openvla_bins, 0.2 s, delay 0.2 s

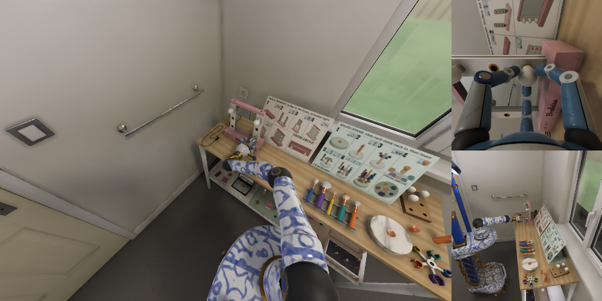R 174 -63 994, 62 -58 52, -40 33 85, 32, tips 0 -22 146, 21 13 146, -22 13 147. Base. Head 22 50. Camera 808, 0 -64 -77

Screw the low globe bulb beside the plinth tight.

128 128 128 128 128 128 77 128 125 128 130 129 128 125 129 127 128 128 128 128 128
